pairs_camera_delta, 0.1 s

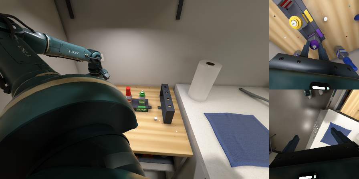R 378 139 112, 0 79 61, -50 -53 68, 110. L -197 9 681, 0 78 62, -79 38 -48, 29. Base. Head 60 38. Camera 1418, 0 -79 -61

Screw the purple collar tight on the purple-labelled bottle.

R: position x=+0 y=+0 z=+0 | L: position x=+0 y=+2 z=+1 rotation rx=-0.5 ry=+15.9 rz=+12.9 grip=-6 | base forward=+0 left=+0 turn_left=+0.0
